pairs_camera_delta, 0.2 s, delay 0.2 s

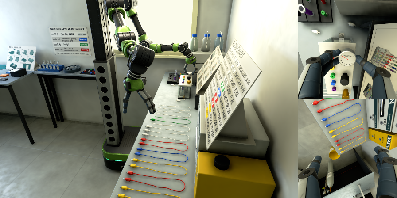R -47 49 839, 16 97 19, 85 -4 -53, 126, tips 0 -75 146, 12 74 147, -12 74 147. L 360 -228 1681, 3 88 47, 96 11 -26, 33, tips 0 27 145, 12 -24 146, -12 -23 147. Base. Camera 757, -3 -88 -47

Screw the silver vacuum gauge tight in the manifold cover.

R: position x=+0 y=+0 z=+0 | L: position x=-1 y=-2 z=-1 rotation rx=-0.1 ry=+0.0 rz=-0.1 grip=-1 thumb thumb_x=+0 thumb_y=+1 thumb_z=+0 index index_x=+0 index_y=-1 index_z=+0 middle middle_x=+0 middle_y=-1 middle_z=+0 | base forward=+0 left=+0 turn_left=+0.0
